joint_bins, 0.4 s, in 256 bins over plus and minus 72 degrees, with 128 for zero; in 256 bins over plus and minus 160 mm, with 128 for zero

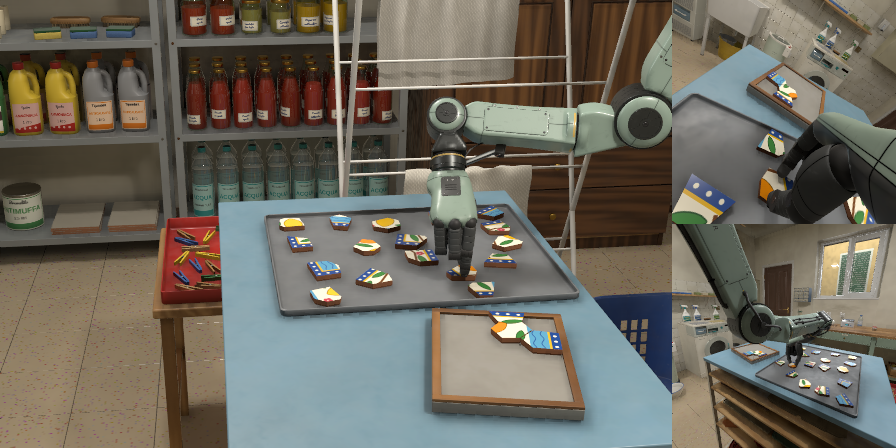R joints -16 16 76 37 -98 -88, 473 238 32, -8 -2 -100, -33 94 0, 9, tips 20 35 149, 21 76 150, 8 52 85, -14 49 75. Torso joints 798. Base. Camera 53 1732 758, 38 -84 -39, -91 -41 1

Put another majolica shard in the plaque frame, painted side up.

127 126 140 129 124 139 0 128 128 128 128 128 128 128 128 124 128 129 125 128 128 128 128
